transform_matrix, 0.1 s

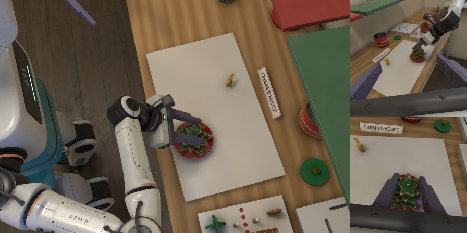R 502 -179 958, 65 -15 -74, -23 -97 0, 46. L 388 152 1158, 42 -81 -40, -88 -47 4, 128. Base. Camera 370 -495 1964, 8 35 -93, 94 -33 -4
right matrix: 0.724 -0.231 0.650 0.502 -0.173 -0.973 -0.153 -0.179 0.668 -0.002 -0.744 0.958; gripper: 0.046
left matrix: 0.221 -0.882 0.416 0.388 -0.341 -0.469 -0.815 0.152 0.914 0.038 -0.405 1.158; gripper: 0.128
base: 0.000 0.000 0.000

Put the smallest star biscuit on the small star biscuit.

right matrix: 0.724 -0.231 0.650 0.502 -0.173 -0.973 -0.152 -0.179 0.667 -0.002 -0.745 0.958; gripper: 0.060
left matrix: 0.221 -0.882 0.416 0.388 -0.341 -0.469 -0.815 0.152 0.914 0.038 -0.404 1.158
